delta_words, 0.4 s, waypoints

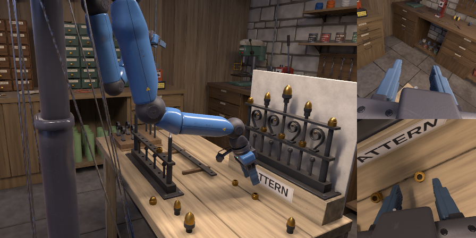R 299 482 980, 40 91 9, 22 0 -98, 54. L -110 -5 1662, 46 29 84, 88 0 -48, 50. Base. Camera 573, 1 25 97, 100 -3 0

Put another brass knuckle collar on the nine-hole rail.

R right 15 down 48 near 2 tipaway 0 L left 1 B500500500
